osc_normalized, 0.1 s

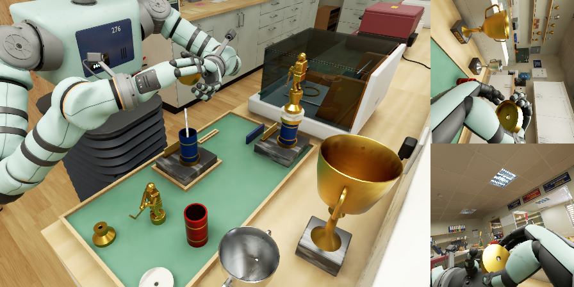R 487 -98 1147, 0 97 -26, 87 13 48, 47, tips 13 8 105, 18 68 105, 3 69 105. L 489 -86 1142, -12 -86 50, -72 42 55, 68, tips 12 1 105, 18 -79 106, 3 -80 106. Camera 819 -492 1351, -45 66 -60, 83 56 -1

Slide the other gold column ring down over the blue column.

[-0.002, -0.011, 0.006, 0.000, 0.000, 0.000, 0.20, -0.003, -0.011, 0.006, -0.002, 0.006, 0.003, 0.000, 0.000, 0.000, 0.007, 0.055, -0.031, 0.006, -0.007, 0.000, -0.69, 0.000, 0.000, 0.000, 0.000, 0.000, 0.000, 0.000, 0.000, 0.000]
